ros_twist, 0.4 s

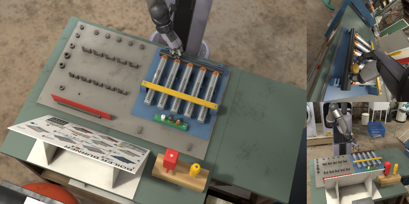R 367 57 81, 3 -2 -100, 49 87 0, 35, tips 12 16 104, 19 63 105, 5 63 105, -9 35 51. Base. Camera 1118 201 1344, -37 -11 -92, -33 94 3

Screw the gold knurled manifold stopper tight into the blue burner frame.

twist: {linear: {x: -0.003, y: 0.004, z: -0.001}, angular: {x: 0.00, y: 0.00, z: 0.58}}
gripper: {position: 0.036}
thumb: {thumb_x: 0.000, thumb_y: 0.000, thumb_z: 0.000}
index: {index_x: 0.000, index_y: 0.000, index_z: 0.000}
middle: {middle_x: 0.000, middle_y: 0.000, middle_z: 0.000}
ring: {ring_x: 0.000, ring_y: -0.004, ring_z: 0.005}
cmd_vel: {linear: {x: 0.000, y: 0.000}, angular: {z: 0.000}}
